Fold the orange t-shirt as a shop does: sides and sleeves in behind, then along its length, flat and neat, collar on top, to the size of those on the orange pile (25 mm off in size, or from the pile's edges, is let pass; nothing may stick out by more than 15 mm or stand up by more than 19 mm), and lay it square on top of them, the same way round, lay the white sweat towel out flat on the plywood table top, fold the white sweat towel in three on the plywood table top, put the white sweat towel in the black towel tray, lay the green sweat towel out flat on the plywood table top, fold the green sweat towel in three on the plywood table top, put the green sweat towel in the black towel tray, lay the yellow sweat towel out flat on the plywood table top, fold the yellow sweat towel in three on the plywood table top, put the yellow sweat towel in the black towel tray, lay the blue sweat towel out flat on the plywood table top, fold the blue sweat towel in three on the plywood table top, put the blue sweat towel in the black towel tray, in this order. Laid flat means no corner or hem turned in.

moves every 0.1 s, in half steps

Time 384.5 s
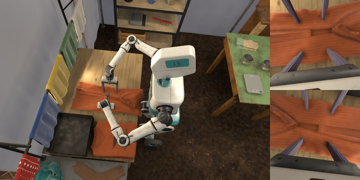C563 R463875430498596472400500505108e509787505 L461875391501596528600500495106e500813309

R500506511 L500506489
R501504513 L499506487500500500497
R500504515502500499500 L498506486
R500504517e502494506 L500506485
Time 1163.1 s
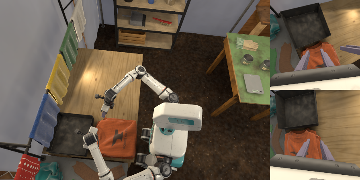C563 R460833363477596483529523593046e524784429 L443820317484596525529480594049e490778238

R501504530490484502500 L515524537494484500500
R501502530490484502500 L516526541492484501497
R502504532490484502500 L516528541492484501500
R502506532488484503500 L515528542492484501500
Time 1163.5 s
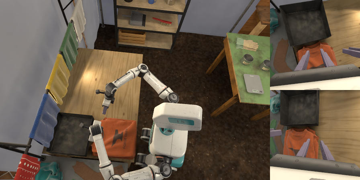C563 R460834369479594473517530594046e529789436 L446826325481597517517486598049e488777246

R502506532488482503500 L515530542493484499500
R501508530490484502500 L515532542493484499500
R502508527490490502500 L515532542494490500500
R502508527490496502500e523510521 L516534541494496500500
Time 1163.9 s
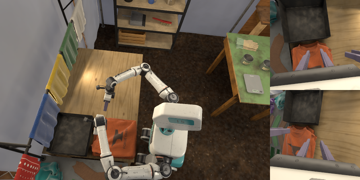C563 R461836376480591463506538592046e534794441 L450832334480598509507492599046e486777257

R505510528490498502500 L515532542493498499500
R504512526489500500503 L514532540493500499500
R503514525489500500500 L513534538494500500500
R505514524489500500500 L512534536496500500500
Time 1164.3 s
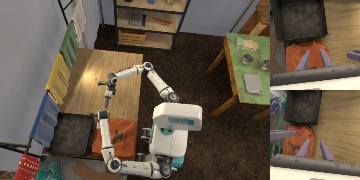C563 R461838381480588456505546589046e539797446 L453840343481598504506497600046e485779268

R506514521490500502500 L511532537496500500500
R506516519492500501500 L510532535494500500500
R506516519492500501500 L510532530493500499500
R505516517491500499500 L509530529
